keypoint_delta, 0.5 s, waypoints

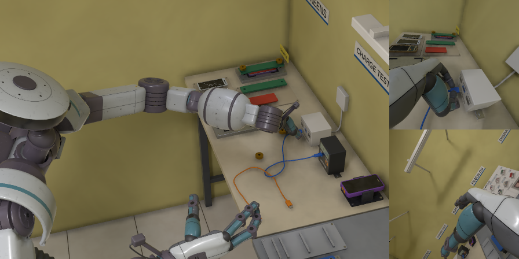R -4 981 944, 33 -8 94, 94 -6 -34, 119, tips 21 -14 152, 30 130 154, 6 130 155. L 287 1447 1749, 61 79 7, 27 -13 -95, 2, tips 24 -42 133, 27 -72 135, 9 -56 79. Base. Camera 1483, -4 63 78, 100 7 0

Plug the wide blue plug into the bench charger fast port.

R500500500 L506497496492507516494504508t501496498i501505497m500500500 B500500500
